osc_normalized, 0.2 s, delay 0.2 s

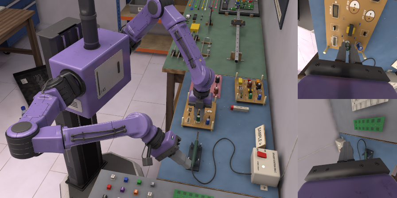R 594 -247 953, 74 21 -64, -62 -17 -77, 0. L 500 110 848, 0 0 -100, 96 27 0, 14. Base. Camera 835 -920 1748, -39 70 -60, 87 49 -1

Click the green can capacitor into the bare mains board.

[0.000, 0.000, 0.000, 0.000, 0.000, 0.000, 1.00, -0.003, 0.005, -0.026, -0.006, -0.003, 0.007, 0.99, 0.000, 0.000, 0.000]
